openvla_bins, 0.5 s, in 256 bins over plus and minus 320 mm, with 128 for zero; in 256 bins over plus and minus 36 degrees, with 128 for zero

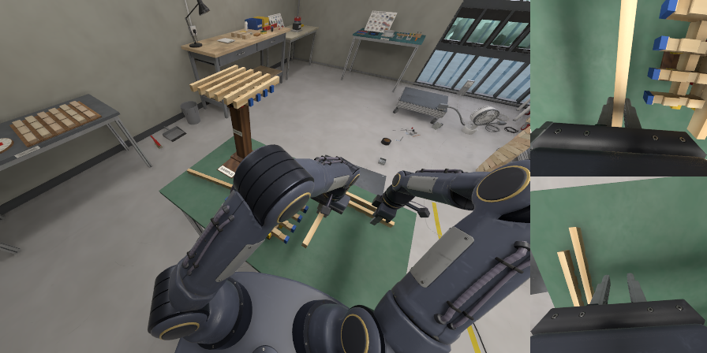R 440 168 708, -1 66 75, -58 61 -54, 30. L 216 134 663, 0 65 76, -82 -44 38, 17. Base. Camera 772, 0 -65 -76

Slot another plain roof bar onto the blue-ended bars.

135 114 167 128 129 127 70 86 118 120 128 130 129 1 128 128 128
